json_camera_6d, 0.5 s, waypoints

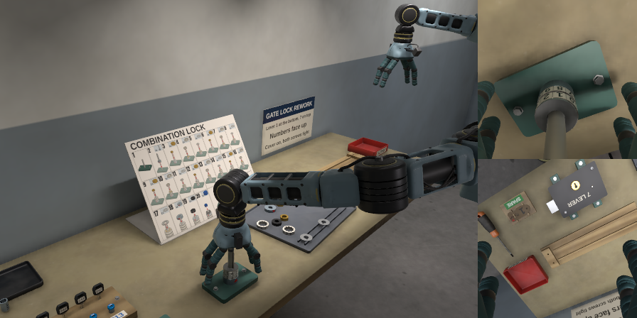R 546 -270 1382, -2 92 39, -95 10 -28, 112, tips 19 -66 131, 19 66 131, -19 66 131, -19 -66 131. L -19 265 951, -3 92 40, 93 -12 35, 112, tips 19 65 131, 19 -63 131, -19 -64 131, -19 63 131. Base. Camera 660, 2 -92 -39
{"right": {"position": [0.546, -0.270, 1.382], "rotation": [0.297, 0.379, -0.876, -0.955, 0.102, -0.280], "gripper": 0.112, "thumb": [0.019, -0.066, 0.131], "index": [0.019, 0.066, 0.131], "middle": [-0.019, 0.066, 0.131], "ring": [-0.019, -0.066, 0.131]}, "left": {"position": [-0.019, 0.265, 0.951], "rotation": [-0.369, -0.378, 0.849, 0.929, -0.122, 0.349], "gripper": 0.112, "thumb": [0.019, 0.065, 0.131], "index": [0.019, -0.063, 0.131], "middle": [-0.019, -0.064, 0.131], "ring": [-0.019, 0.063, 0.131]}, "base": [0.000, 0.000, 0.000]}

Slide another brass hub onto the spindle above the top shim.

{"right": {"position": [0.546, -0.270, 1.382], "rotation": [0.297, 0.378, -0.877, -0.955, 0.101, -0.280], "gripper": 0.112, "thumb": [0.019, -0.066, 0.131], "index": [0.019, 0.066, 0.131], "middle": [-0.019, 0.066, 0.131], "ring": [-0.019, -0.066, 0.131]}, "left": {"position": [-0.018, 0.216, 0.931], "rotation": [-0.369, -0.378, 0.849, 0.929, -0.122, 0.349], "gripper": 0.090, "thumb": [0.019, 0.052, 0.131], "index": [0.019, -0.054, 0.131], "middle": [-0.019, -0.053, 0.131], "ring": [-0.019, 0.052, 0.130]}, "base": [0.000, 0.000, 0.000]}
